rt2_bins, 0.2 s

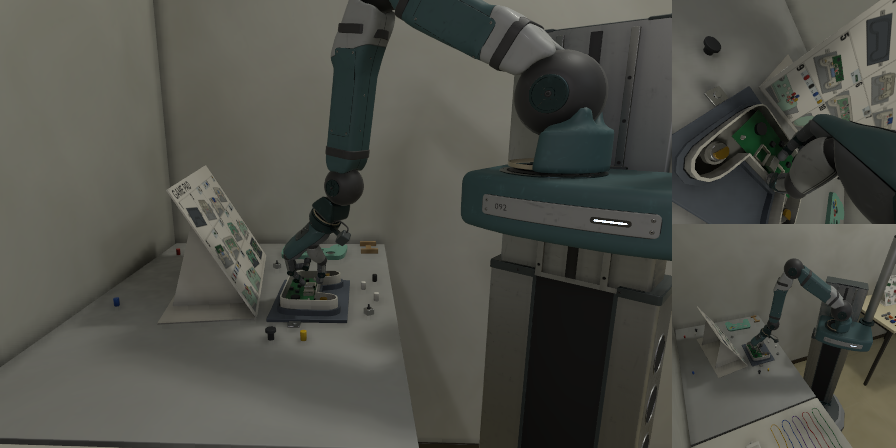R 107 -467 829, -37 -10 -93, 60 -79 -15, 12, tips 15 28 124, 15 66 126, 7 43 74. Base. Camera 745 254 1178, -69 -69 -23, -71 71 -1

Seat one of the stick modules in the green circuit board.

0 127 132 141 130 125 122 226 128 128 128 128 128 128 128 128 128 128 128 128
